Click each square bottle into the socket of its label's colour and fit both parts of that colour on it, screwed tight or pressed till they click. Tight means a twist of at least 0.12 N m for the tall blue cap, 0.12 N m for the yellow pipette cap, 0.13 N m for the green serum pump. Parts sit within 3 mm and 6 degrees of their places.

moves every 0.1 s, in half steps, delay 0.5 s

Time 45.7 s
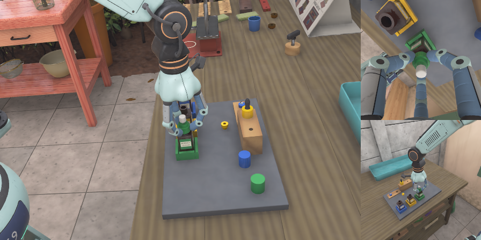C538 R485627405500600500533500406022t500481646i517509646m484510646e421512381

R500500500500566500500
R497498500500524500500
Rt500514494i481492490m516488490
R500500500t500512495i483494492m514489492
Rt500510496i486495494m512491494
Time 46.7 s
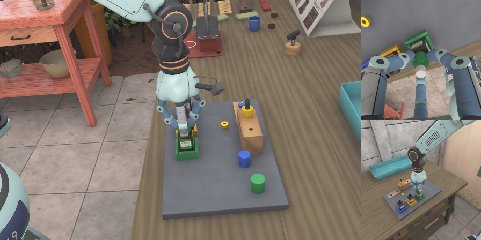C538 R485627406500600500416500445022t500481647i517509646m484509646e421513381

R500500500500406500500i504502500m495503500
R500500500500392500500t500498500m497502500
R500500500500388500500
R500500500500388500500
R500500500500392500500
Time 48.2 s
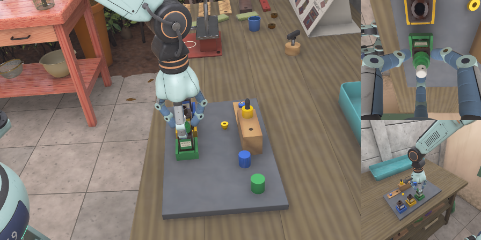C538 R485627406500600500586500448038t500473647i523513647m477514646e421512381

R500500500500496500500
hold
hold
R500500500500504500500t500505500i496498500m504497500
R500500500500506500500
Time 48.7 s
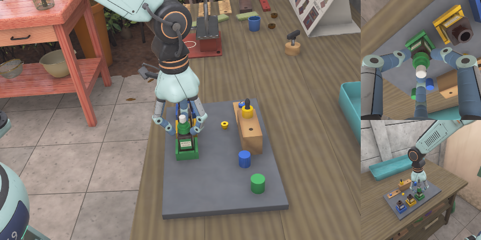C538 R485627406500600500590500544038t500473647i523513647m477514646e421512381

R500500500500508500500t500505500i495498500
R500500500500518500500t500505500i495497500m504498500
R500500500500548500500t500505500i496497500m504498500
R500500500500580500500t500505500i495497500m502499500
R500500500500596500500t500505498i493497497m506496497
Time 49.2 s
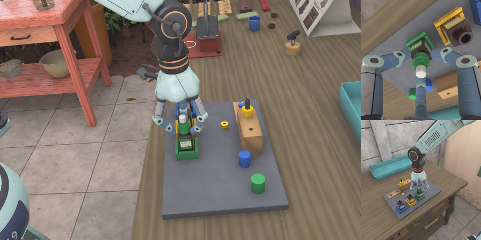C538 R485627406500600500589500545037t500474647i523513647m477513647e421512381

R500502500500598500500t500513493i482491490m516489491
R502502499500598500500t500521487i473485481m526484482
R502500499500600500500t500523487i471484480m527483481
R500500500500600500500i471485480
R500498500500600500500t500522488i470488481m524482483
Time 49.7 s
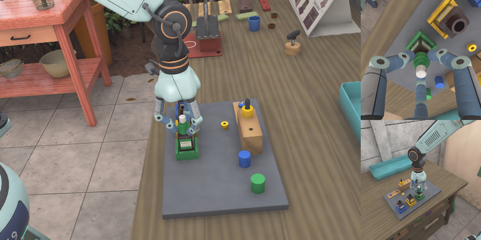C538 R485627406500600500598500519026t500480647i518510647m481511647e421512381

R500498500500598500500t500520489i471492483m520481485
R503498500500600500500t500522488i467493481m520478484
R503498500500600500500i467494481m519477484
R500500500500488500500t500521488i464498480m516474484
Ri466502482m514469483
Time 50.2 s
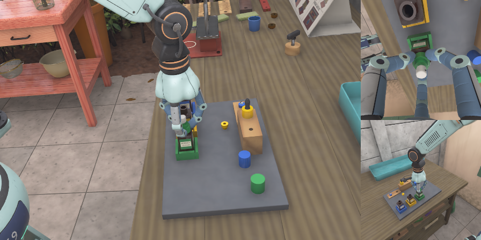C538 R485628406500600500568501427022t500482646i519506646m486513645e422513381

hold
Rt501521488i468500482m518470481
hold
Rt501517491i473500486m516474485
Rt500507497i490498496m508492496
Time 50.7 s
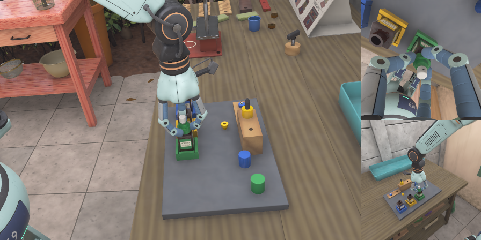C538 R485628406499600501516501401021t500483646i519501645m489517645e422513381

R493502497t500499500i501500500m500501500
Rt500497500i502502500m497501500
R496498498t500496500i503503500m495502500
R499486498t500494500i504507500m492500501
R499470498i504507500m494498501
R500446500500494500500i501509501m496497501
R506430505500488500500i500505500m498497500
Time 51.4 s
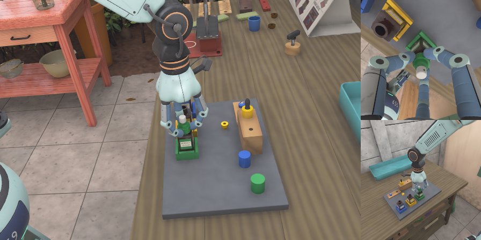C538 R485628406500600501526501403025t500481646i520503646m487517646e422513381

R529448524500470500500i499503500m499498500
R554484543500448500500i499501500m499499500
R565520552498434501500
R567544551500428500500
R560558548502428499500
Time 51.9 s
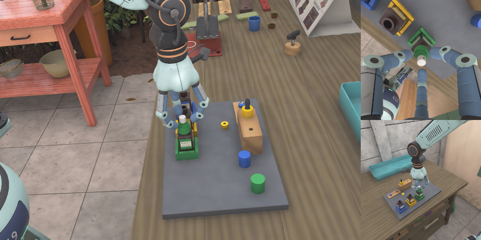C538 R485621405499600501527501404036t500474646i524510646m479515646e418510380

R555562544500430497500
R547566536500438497500
R534566528499448498500
R519550516500464500500
R506532505502478499500
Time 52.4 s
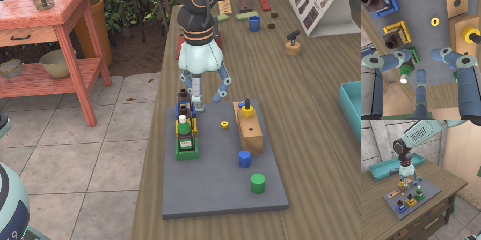C538 R500620417499600500574501432036t500474646i523513646m478513646e427518386

R502516499
R500506500
hold
hold
R500512500t500504500i497498500m504497500
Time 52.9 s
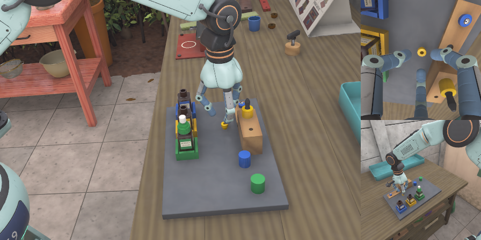C538 R509636425499600499596501473036t500474646i523513646m478513646e439533393

R500524500i496498500
R500528500i496498500
R500522500i497498499m503498499
R500512500t500508497i489494495m511494495
Rt500503499i496497498m505497498
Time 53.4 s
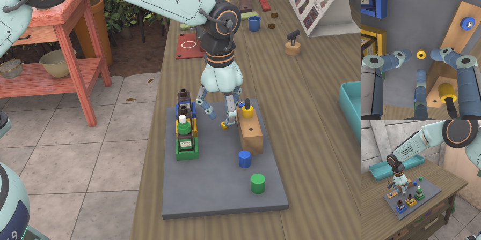C538 R509637425500600500597500476036t500474646i523513646m478513646e440534394

Rt500508497i490494495m510494495
Rt500498501i501501501m499501501
Rt500496502i505503503m494504503
Ri507505504m492505504
Rt500497502i505503503
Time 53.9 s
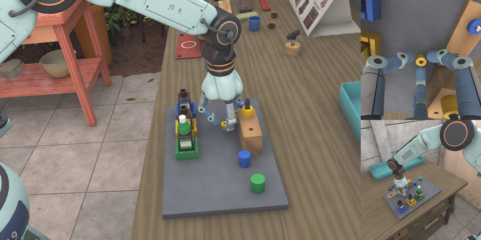C538 R509643425500600500597500475019t500481645i515509644m486508644e441537394

Rt500499501i502501501m498501501
Rt500505500i496497500m505497500
Ri495497500
Rt500506500i495497500
Rt500505500i495497500m505497500
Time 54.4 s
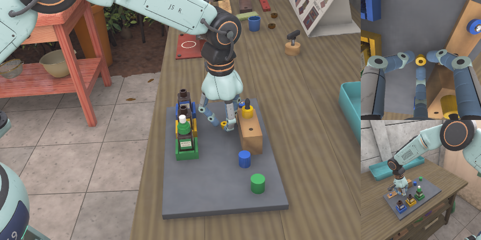C538 R509643425500600500597500475025t500479646i518511646m482510646e441537394

Rt500505500i495497499m505497499
Rt500501500i497498500m503498500
Rt500504498i494497497m505497497
Rt500508496i489494494m510494494
Rt500511494i485491491m515492491
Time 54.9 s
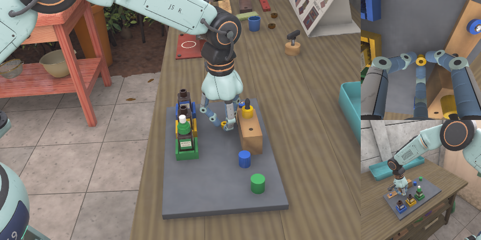C538 R509643425500600500597500475016t500484647i515508647m486508647e441537394

hold
Rm513493492
hold
hold
R500482500
R496464501
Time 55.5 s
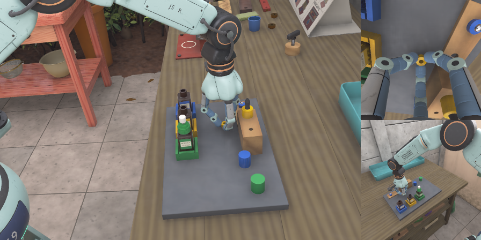C538 R509643425500600500597500475012t500486647i513507647m488506646e441537394

R480442499
R461428500m512494493
R441428500
R428436499
R426446498
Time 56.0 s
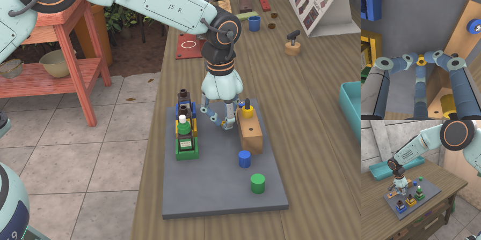C538 R509642425500600500597500475011t500487646i513507647m488506646e441536394

R431460499
R450480498
R468496500
R486502500
hold
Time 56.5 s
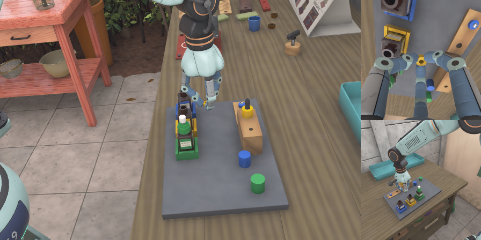C538 R497624425500600500597500475011t500487646i513507647m488506646e429521390

Ri485492491m512495494
hold
R502504499
R499512498
R499520498
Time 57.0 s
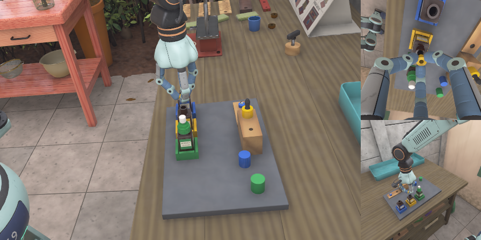C538 R485619424500600500597500475011t500487646i513507647m488506646e420513388

R500520500
R500518500
R500514500
R499512498
hold
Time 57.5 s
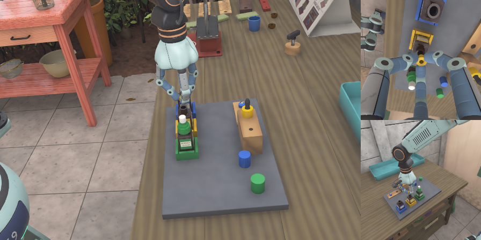C538 R485620424500600500597500475011t500487646i513507647m488507646e421513388

hold
hold
Rt500505498i492495496m507497497
R500498500t500499500i499500500m501500500
Rt500498500i502501500m498501500
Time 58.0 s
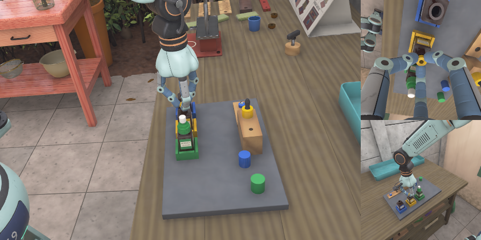C538 R485625424500600500597500475011t500487646i513507647m488507646e422515389

R500494500t500496500i503502500m496502500
R501482502t500495499i505503499m495503499
R501474502t500495500
R501480502i502501500
hold
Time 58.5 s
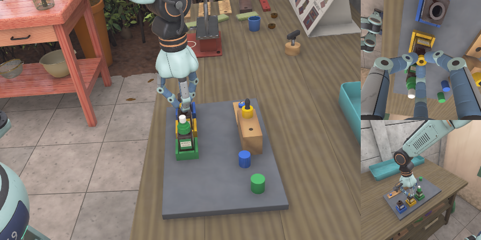C538 R485625424500600500597500475014t500486646i514508647m487507647e422515389

hold
Rm500500501
Rt500504501i495497500m503498501
hold
R500502500t500505500i495497500m505498500
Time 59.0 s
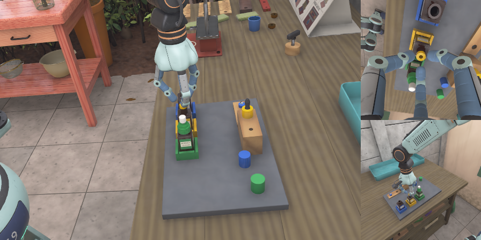C538 R485621424500600500597500475025t500480646i518510647m482510646e421513388

R500504500t500506500i495497500m505497500
Rt500506500i495497500m505497500
R499502498t500505500m505497500
R499502498t500503499i496498498m504498498
R500502500t500506497i491495496m508495496
R500504500t500501500i499500500m502499500
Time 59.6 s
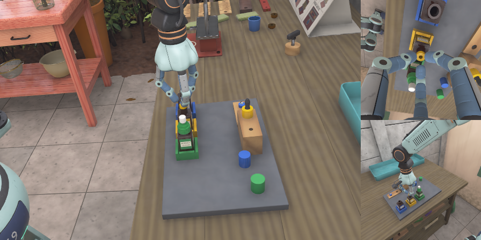C538 R485621424500600500597500475017t500483647i514508647m485509647e421514388

R500506500
R500510500
R500512500
R500514500
R500518500
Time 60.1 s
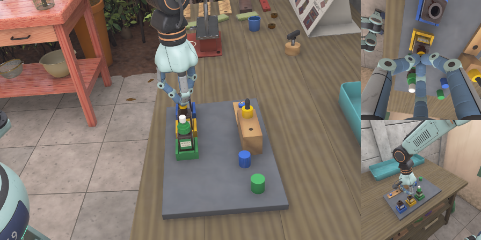C538 R485622424500600500597500475000t500491646i506504646m492504645e421514388

R500522500
R498526501i501502501m500502501
R498530501
R498536501i501503502m500503502
R498540501
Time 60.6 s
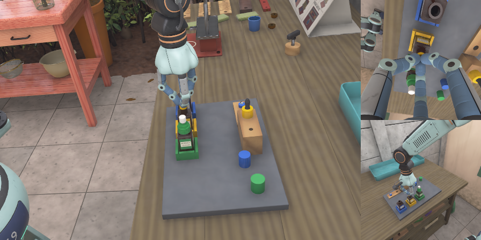C538 R485623424500600500597500475002t500490647i508504646m492504646e422514388

R501502502i501504502m500504502
Ri501504503
R503504500500500500500m499502502
Ri500499500m499501501
R498504501i499498499
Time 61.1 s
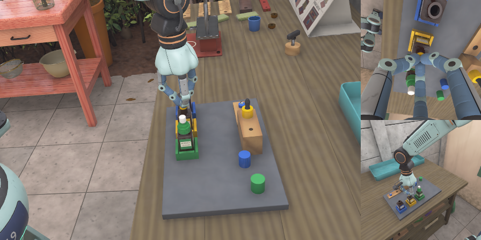C538 R485623424501600500597499475002t500490647i508503645m492503645e422514388

hold
R498502501m497500502
R498496501
R498492501m496499502
R498492501m497499501
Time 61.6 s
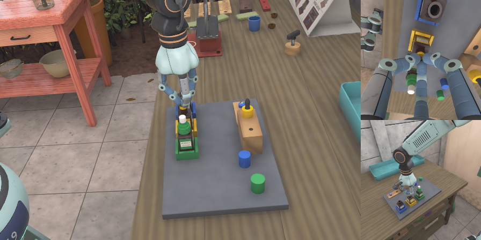C538 R485623424500600500597500475003t500490647i509506648m494506646e422514388

Rm500499500
Rm501500499
hold
R504496499500496500500t500491500i507504500m494504499
R513484498500484500500t500483500i515508500m486509500
R528476495500466500500m486508500
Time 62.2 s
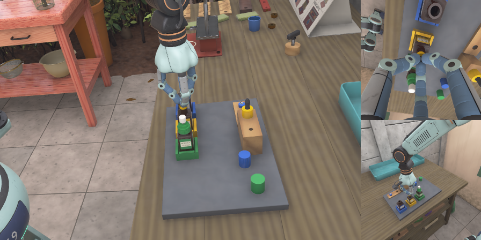C538 R485622424500600500597500475004t500490647i508505647m490505648e421514388

R551476489500440500500
R569480486498418501500
R577484485498404501500
R576488486500402500500
R574490487500402500500
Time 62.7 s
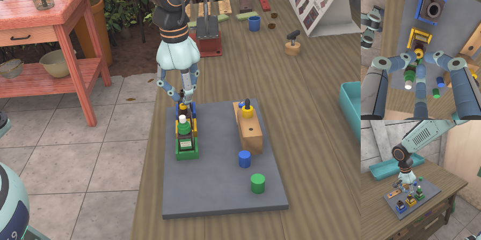C538 R487619424500600500599500484022t500479647i516509647m484509647e421514388

R575492485500404500500
R575496485500412497500
R564500487500428497500
R543506492499450498500
R524510496500472500500
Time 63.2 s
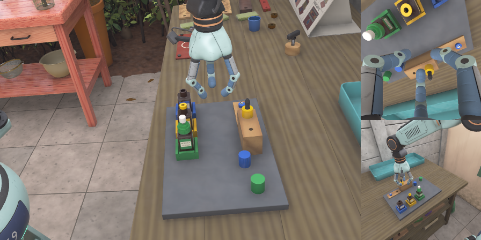C538 R506614421499600500580500560037t500473647i523513647m477513647e430521389

R510506500500488500500
R503502500
hold
hold
R500518500
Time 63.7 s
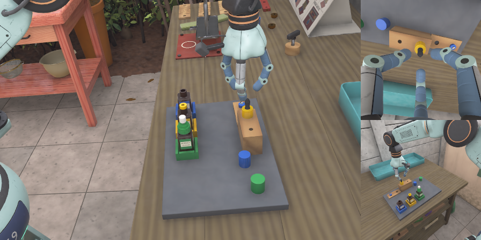C538 R521614418500600500529500596037t500473647i523513647m477513647e441535390

R500538500
R500552500
R498556501
R498548501
R500532500
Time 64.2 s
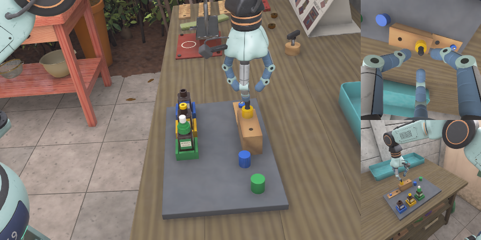C538 R522615418500600500524500597037t500473647i523513647m477513647e442536390

R500516500
hold
R500500500
hold
Rt500506500i494497500m505497500
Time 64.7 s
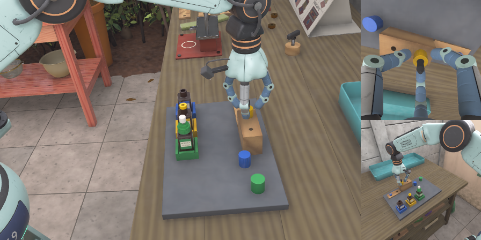C538 R522628418500600500524500597037t500473647i523513647m477513647e444540391

hold
Rt500506500m505497500
Rt500506500i494497500m505497500
Rt500506500i494497500m505497500
Rt500506500m505497500
Rt500503498i495497497m505497497
Rt500507496i490494494m510494494
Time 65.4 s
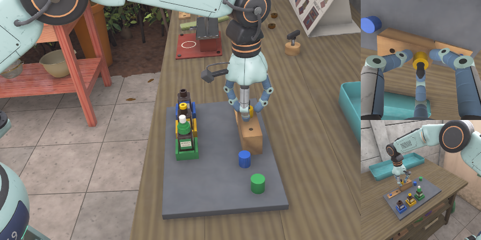C538 R522629418500600500524500597030t500477647i520511647m480512647e445541391

Rt500511494i485491491m515491491
hold
hold
hold
R500484500
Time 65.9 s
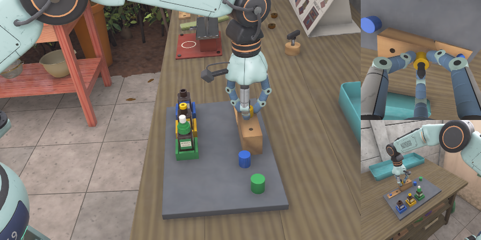C538 R522629418500600500524500597022t500482648i516510648m483510648e445540391

R500462500500498500500
R496436501500492500500
R490422502500480500500
R467434506500448500500
R444456510500416500500
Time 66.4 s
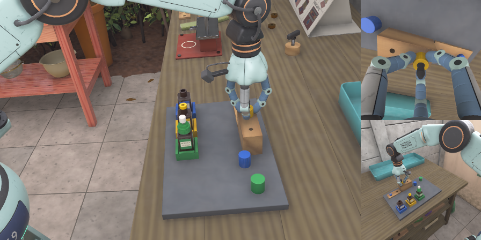C538 R522629418500600500524500597020t500482647i515509647m483509647e445541391

R435472511500400500500
R438480512500398500500
R440482512498398501500
R442484511498400501500
R440486512501398502500
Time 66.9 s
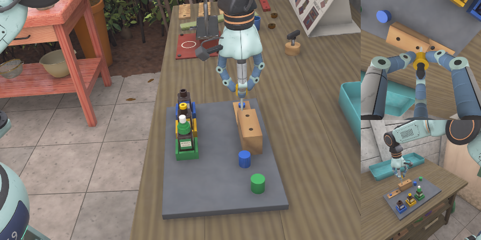C538 R517613419500600500496500600020t500482647i515509647m483509647e440533390

R438486512500398503500
R439490511498406501500
R442494511500418500500
R457500508501438502500
R473506504501462502500
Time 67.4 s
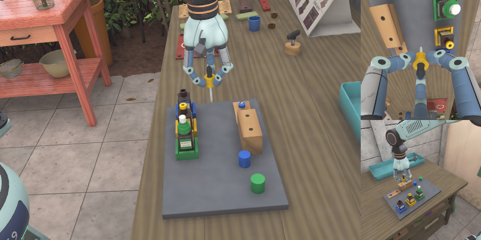C538 R502608421501600500422500562020t500482647i515509647m483509647e427518388

R487506502501482502500
hold
hold
hold
R503514500
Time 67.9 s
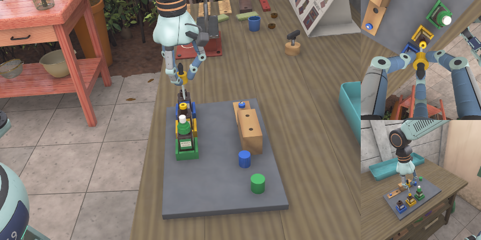C538 R487606424500600500401500487020t500482647i515509647m483509647e417510386

R503526500t500511495i486494493
R502536499
R499540498
R499546498
R500550500499500498500
R500542500
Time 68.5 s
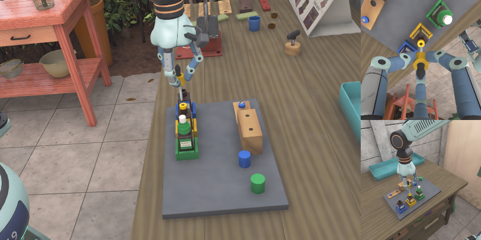C538 R485608424499600501402500479020t500482647i515509647m483509647e416510386

R500530500
R499522498
R500516500
hold
R500502500
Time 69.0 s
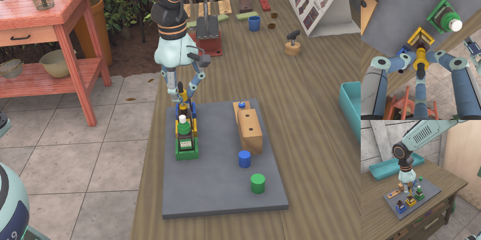C538 R485619424500600501402500479020t500483646i515509647m483509647e420513387

hold
hold
R500500500500524500500t500513493i483491490m517490490
R499502498500568500500t500514493i482490490m518490490
R499504498500598500500
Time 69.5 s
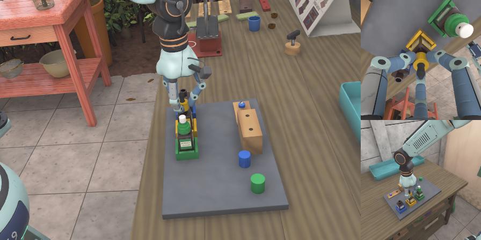C538 R485625424500600500402500479020t500483646i515509647m483509647e423515388

R497504500500608500500
R497502500500610500500m518489490
R497504500500610500500
R497504500501610502500
R497504500501612502500
R498504501500608500500
